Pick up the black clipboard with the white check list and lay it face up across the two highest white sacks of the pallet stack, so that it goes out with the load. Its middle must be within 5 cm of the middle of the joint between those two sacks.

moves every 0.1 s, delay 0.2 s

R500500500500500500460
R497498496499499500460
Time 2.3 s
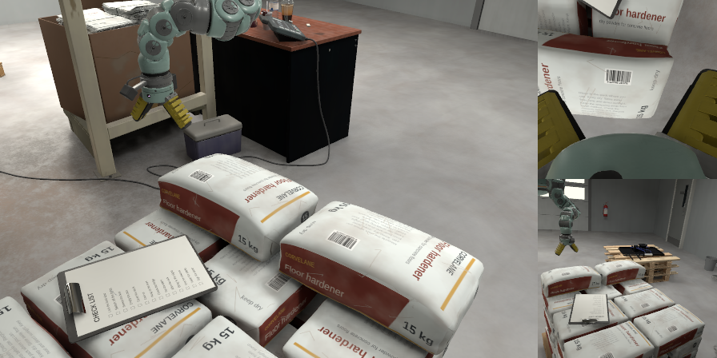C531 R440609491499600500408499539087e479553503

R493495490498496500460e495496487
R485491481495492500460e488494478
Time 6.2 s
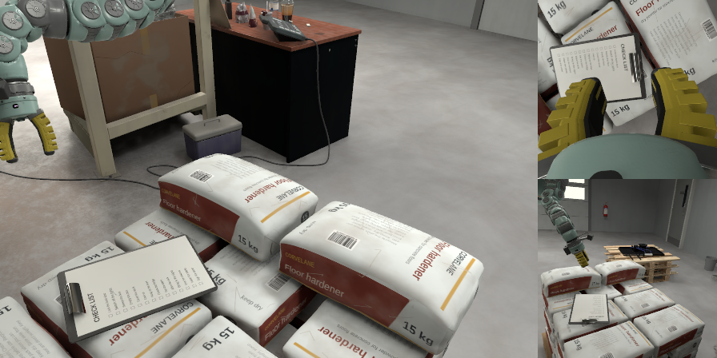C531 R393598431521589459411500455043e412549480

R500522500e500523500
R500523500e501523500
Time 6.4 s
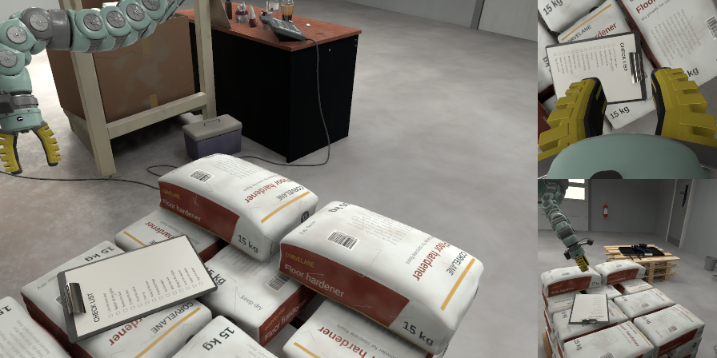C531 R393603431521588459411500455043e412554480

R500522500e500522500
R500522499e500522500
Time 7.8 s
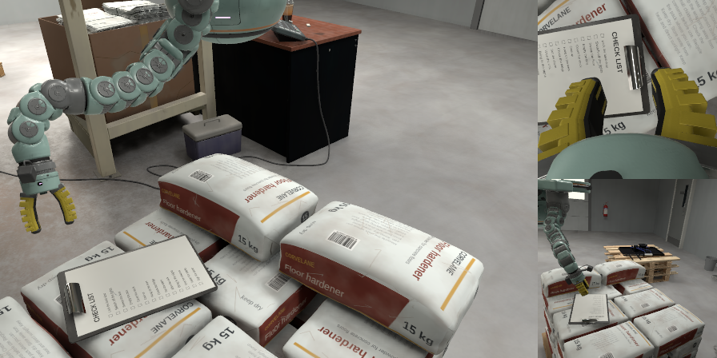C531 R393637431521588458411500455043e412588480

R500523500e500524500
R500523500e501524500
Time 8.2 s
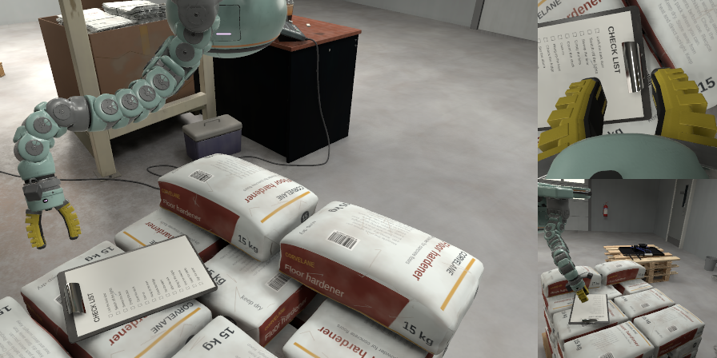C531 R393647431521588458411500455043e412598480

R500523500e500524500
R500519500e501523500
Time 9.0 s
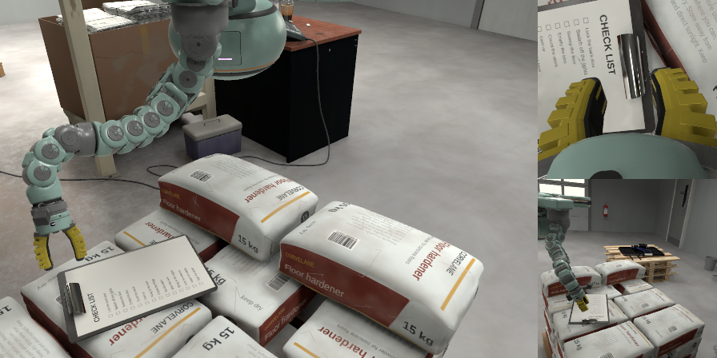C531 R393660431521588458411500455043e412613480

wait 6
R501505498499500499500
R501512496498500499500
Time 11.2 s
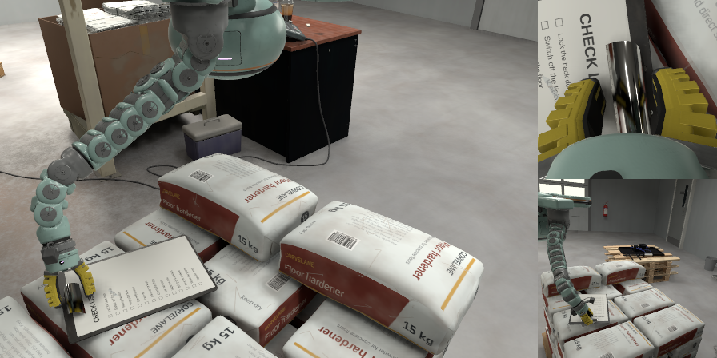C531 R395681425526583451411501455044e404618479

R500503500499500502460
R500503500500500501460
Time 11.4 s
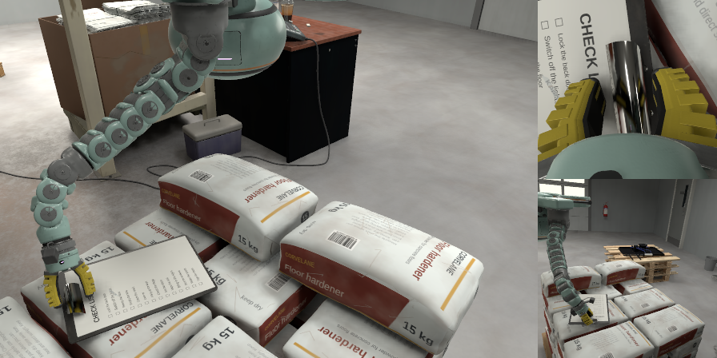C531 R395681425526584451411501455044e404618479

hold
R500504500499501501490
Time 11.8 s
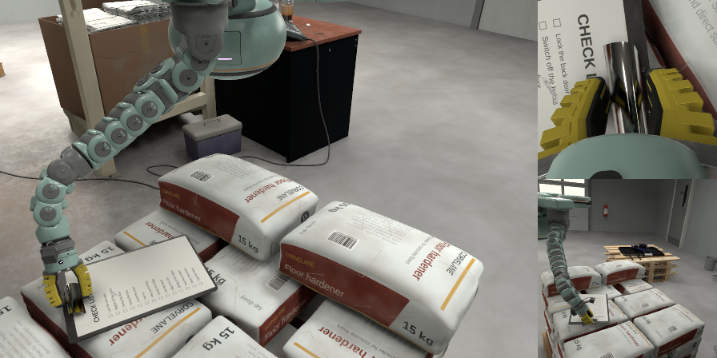C531 R394681424525584451411500455034e404618479

hold
R502504503
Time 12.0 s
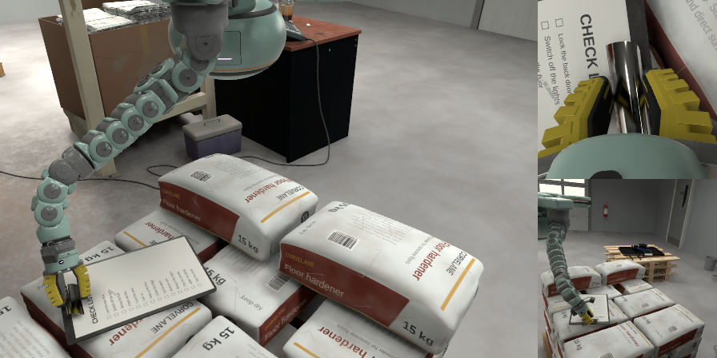C531 R394681424524583450411499455028e405619479

R502503503
R502502503
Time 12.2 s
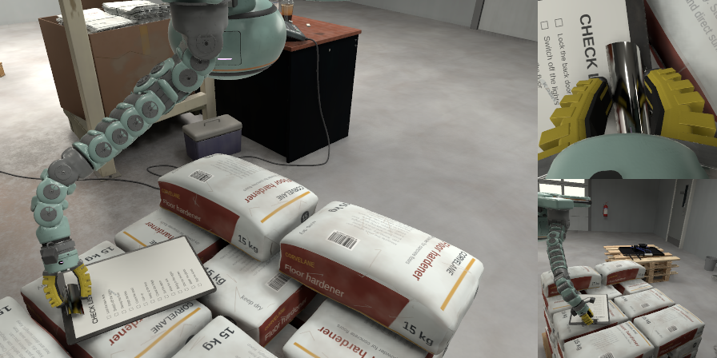C531 R394681424524583451411499455032e405619479

R502501503
R502500502
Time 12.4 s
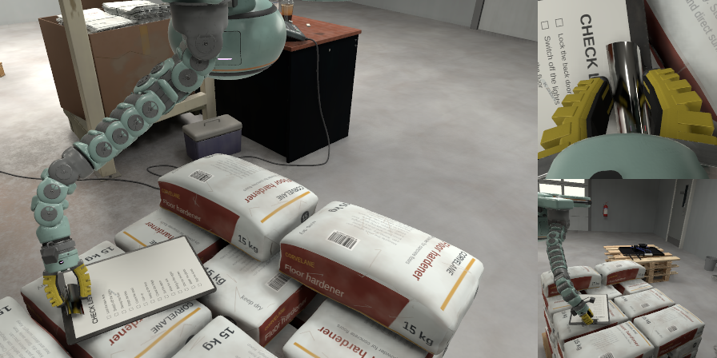C531 R394681424524583450411499455029e405619479

hold
hold
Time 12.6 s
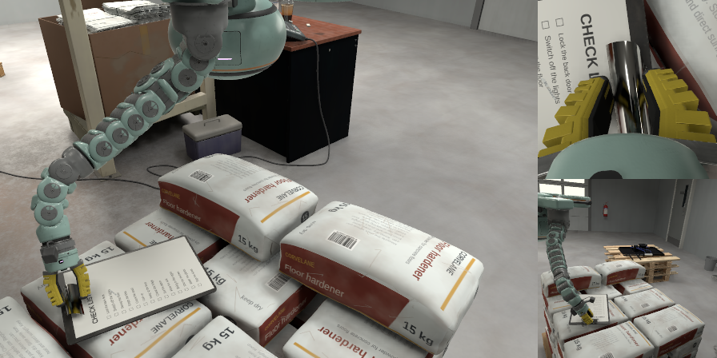C531 R394681424524583451411499455027e405619479

hold
R502499501
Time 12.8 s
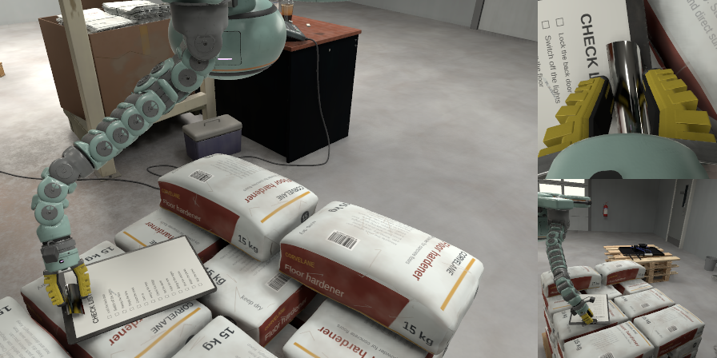C531 R394681424524584451411499455027e405618479

R502494501e500494501
R500486501e500486500
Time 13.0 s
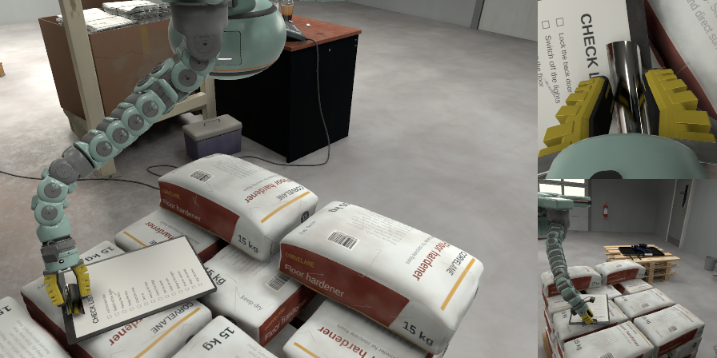C531 R394681425524584451411499455027e405618479

R499477499e499478499
R499471499e499474500
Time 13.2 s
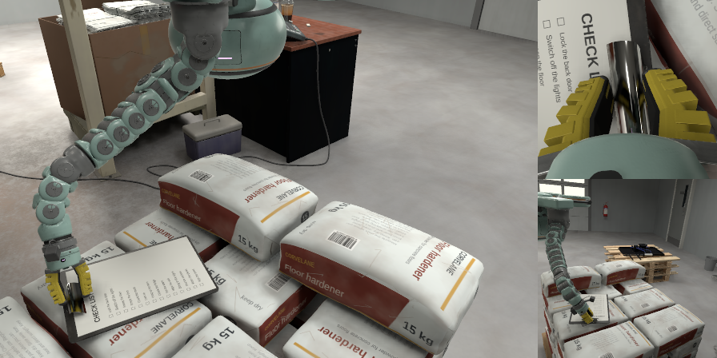C531 R395679425524584451411499455027e405618480

R500469500e499472502
R500472501e499474501
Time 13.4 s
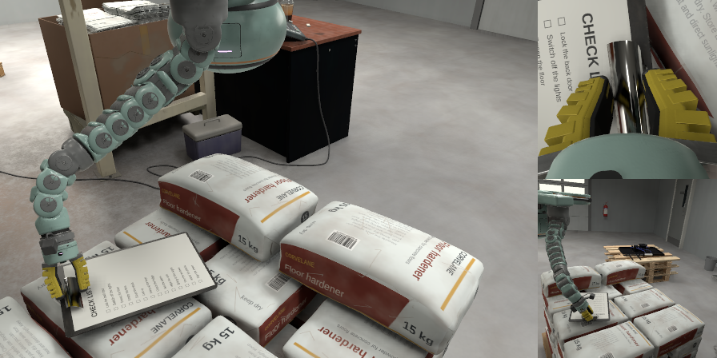C531 R395674425524584451411499455027e405614480

R500475500501500498500e499475500
R500478500e499478499
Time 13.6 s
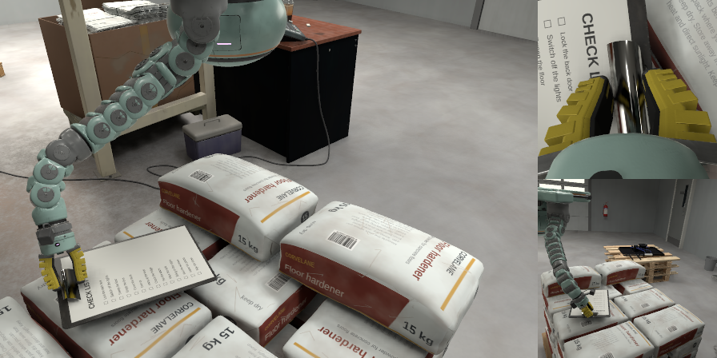C531 R395668425524584451411499455027e405608480

R500479500e500479500
R500479501e500479501
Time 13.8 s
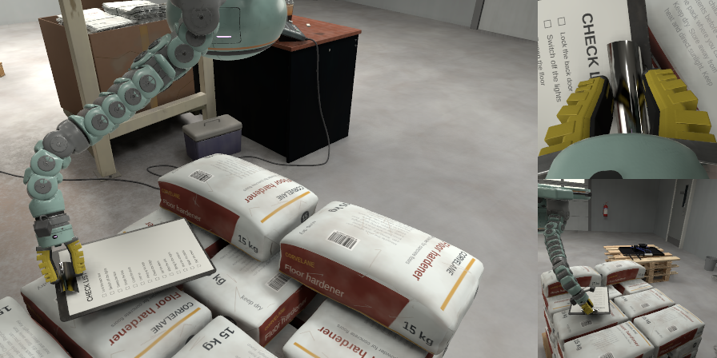C531 R395663425525584451411500455027e405603480

R500480500e500479501
R500482500e500481500
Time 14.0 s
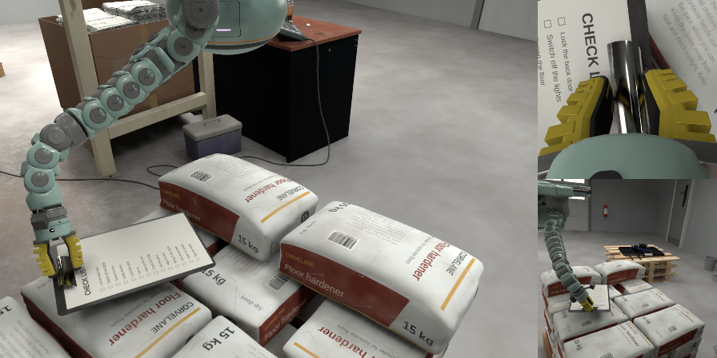C531 R395659425525584451411500455027e405599480

R500481500e500480500
R500482500e500480500
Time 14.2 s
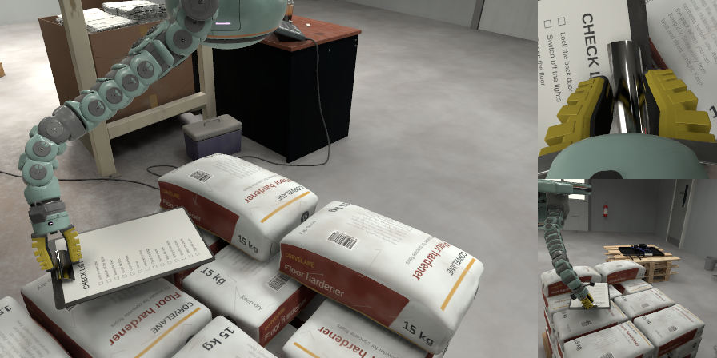C531 R395655425525584451411500455027e405595480

R500487500e500484499
Re501493498
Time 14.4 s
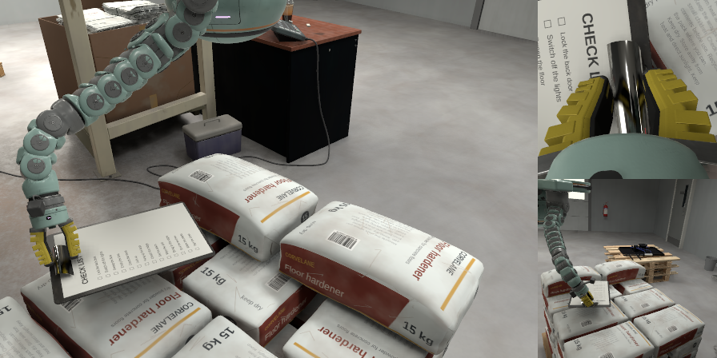C531 R395652425525584451411500455027e405591480

hold
hold
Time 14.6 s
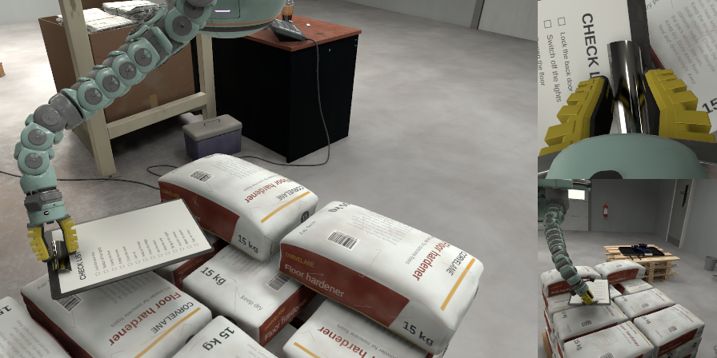C531 R394650425525584451411500455027e405588480

hold
hold
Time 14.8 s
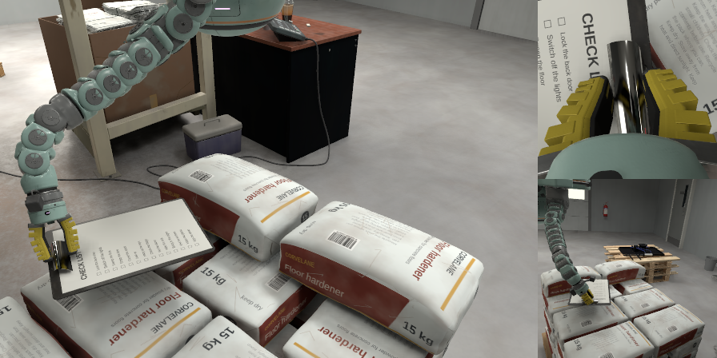C531 R395650425525584451411500455027e405588479

R500492500e499495502
R502485500e499490504
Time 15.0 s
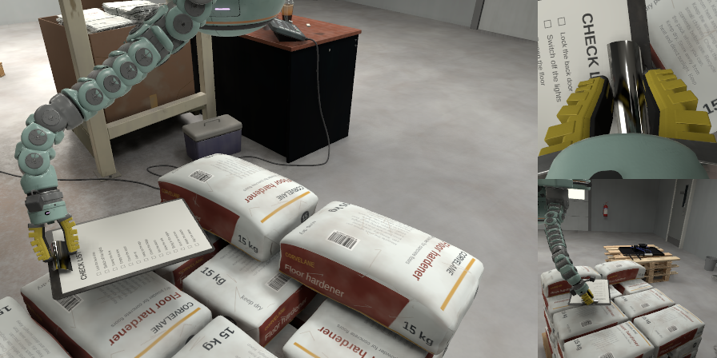C531 R395650425525584451411500455027e405588479

R510477499500497499500e501484506
R521473497500492499500
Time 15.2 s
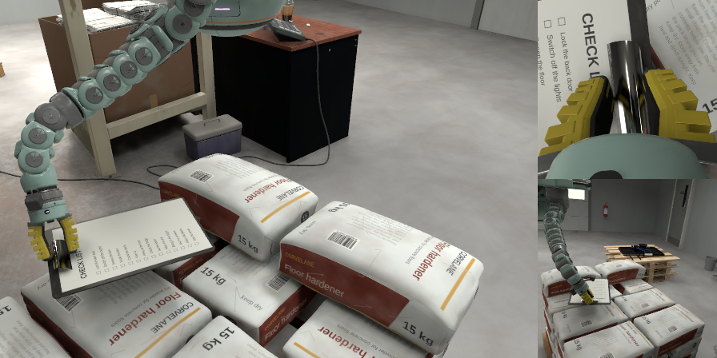C531 R395648425524584451411500455027e405588480

R536479495500487500500
R549489494501483500500
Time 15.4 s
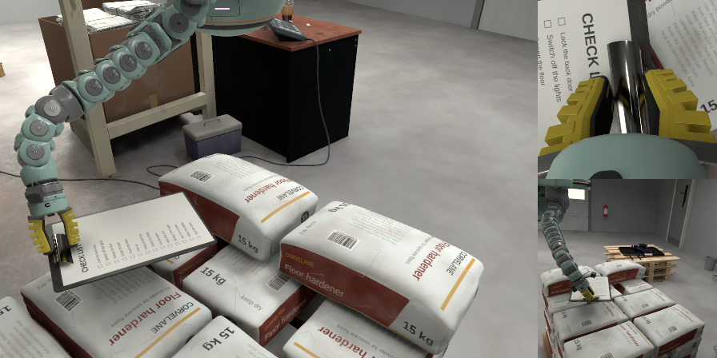C531 R396645425525584451411500454027e405585481

R558497494501481500500
R557499495501480499500
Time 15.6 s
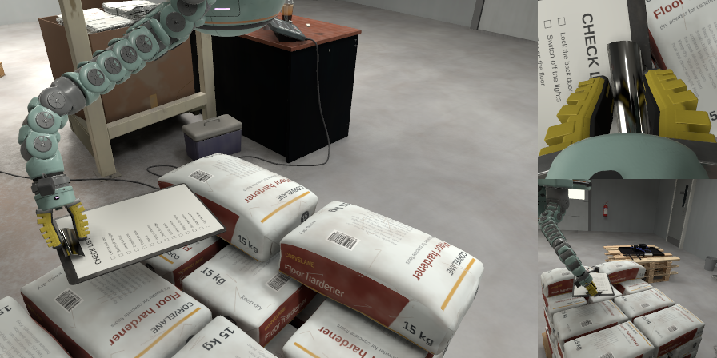C531 R405640423529584454417498444027e407580481

R551499496501482500500
R548499498501483500500
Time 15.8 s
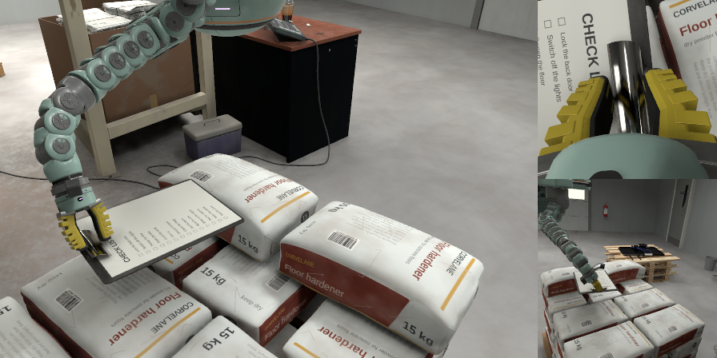C531 R414640422533584458423498436027e410578479

R545499500500484500500e513486484
R540499500500486499500
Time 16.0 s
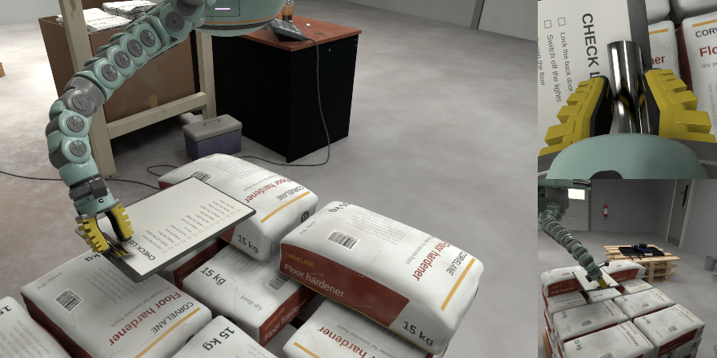C531 R428640421539585464435498424027e414577476

R536500501502487500500
R541499502501486499500e520474470
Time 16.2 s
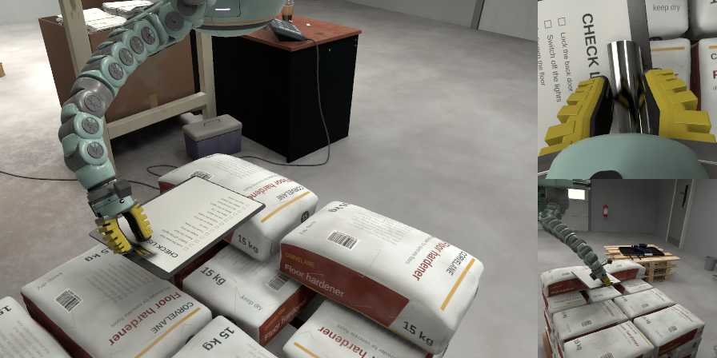C531 R437640420543585468444497417027e417575473

R547500504501483500500e528471465
R549498504501482502500e537476466
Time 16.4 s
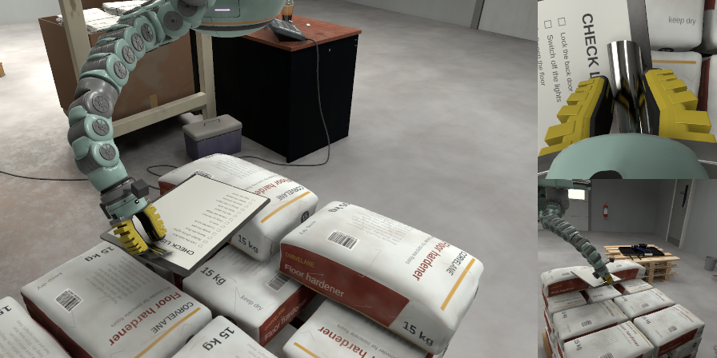C531 R444640420546585472452497412027e420572469

R555498506502481502500e543484473
R555499509501481501500e542490480
